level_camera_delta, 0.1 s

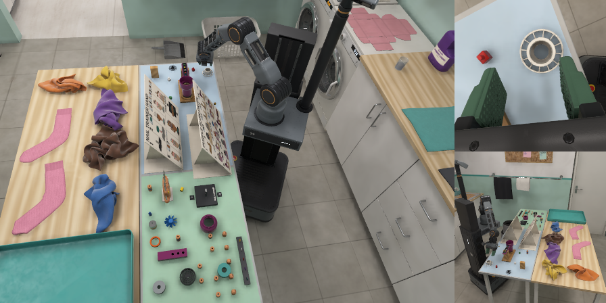R -41 1237 1489, 4 87 50, 100 0 -9, 56. Base. Camera 1347, 6 83 56, 100 -7 0

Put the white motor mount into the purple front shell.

R512535523508503499500 B500500500
